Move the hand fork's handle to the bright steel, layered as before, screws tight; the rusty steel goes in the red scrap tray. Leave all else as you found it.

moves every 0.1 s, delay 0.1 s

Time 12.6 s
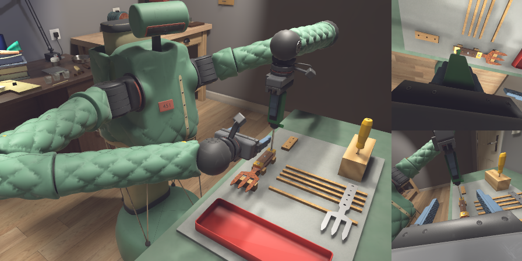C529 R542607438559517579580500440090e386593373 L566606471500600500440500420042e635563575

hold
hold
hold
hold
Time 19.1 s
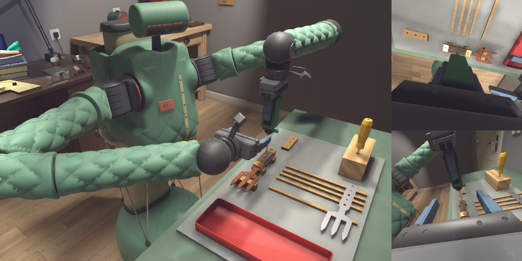C529 R542607438559517579580500440090e386593373 L559605461499600501440500420042e633561562

hold
hold
hold
hold
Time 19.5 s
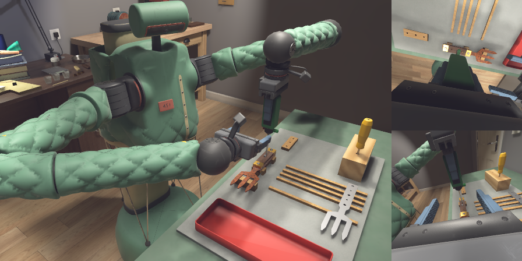C529 R542607438559517579580500440090e386593373 L559605461499600501440500420042e633561562

hold
hold
hold
hold
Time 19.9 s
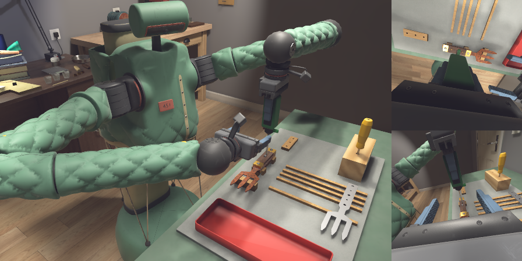C529 R542607438559517579580500440090e386593373 L559605461499600501440500420042e633561562

hold
hold
hold
hold
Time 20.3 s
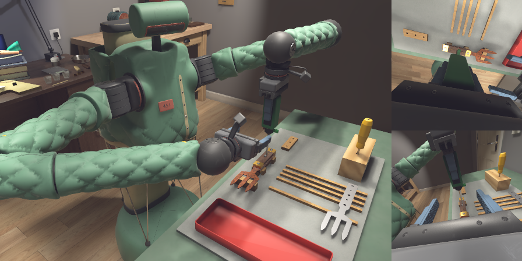C529 R542607438559517579580500440090e386593373 L559605461500600501440500420042e633561562

hold
hold
hold
hold
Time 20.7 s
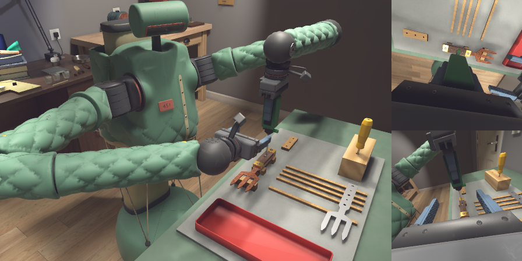C529 R542607438559517579580500440090e386593373 L559605461500600501440501420042e633561562

hold
hold
hold
hold
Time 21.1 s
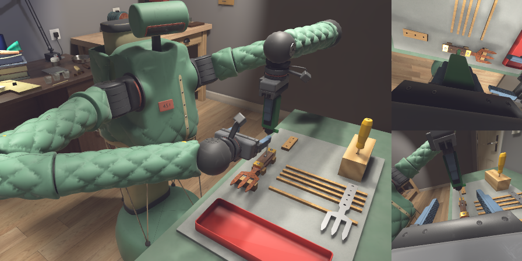C529 R542607438559517579580500440090e386593373 L559605461500600501440501420042e633561562

hold
hold
hold
hold
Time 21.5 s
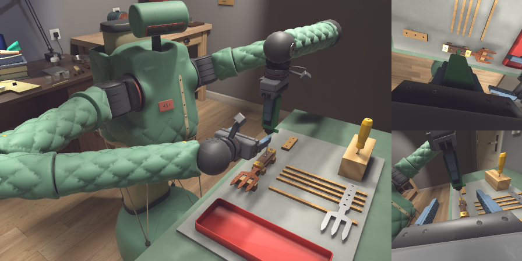C529 R542607438559517579580500440090e386593373 L559605461500600501440501420042e633561562

hold
hold
hold
hold
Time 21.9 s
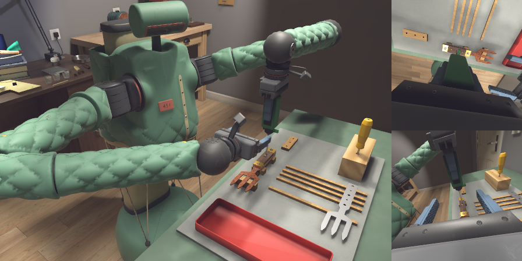C529 R542607438559517579580500440090e386593373 L559605461500600501440501420042e633561562

hold
hold
hold
hold
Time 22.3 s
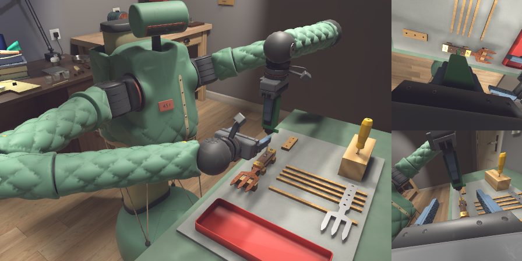C529 R542607438559517579580500440090e386593373 L560605461501600500440500420042e633561563

hold
hold
hold
hold
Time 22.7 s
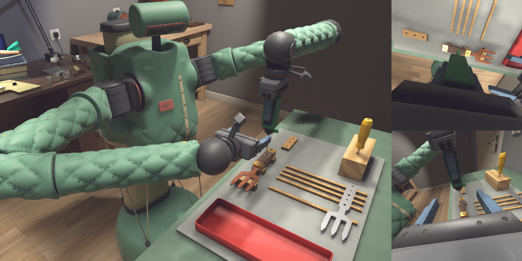C529 R542607438559517579580500440090e386593373 L559605461500600501440501420042e633561562

hold
hold
hold
hold
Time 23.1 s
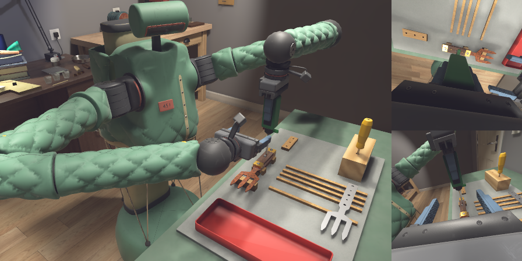C529 R542607438559517579580500440090e386593373 L560605461501600500440500420042e633561563

hold
hold
hold
hold
